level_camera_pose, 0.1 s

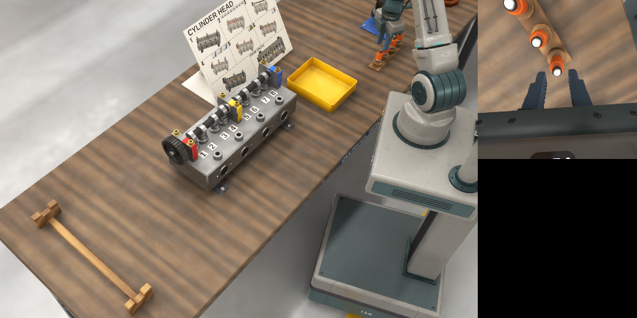R 519 1202 1437, 0 100 -1, 38 -1 -92, 29. Base. Camera 1312, 0 80 61, 100 0 0
R630801609500600499538499408029 B500500500

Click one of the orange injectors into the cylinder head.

R630805609500600499538499407029
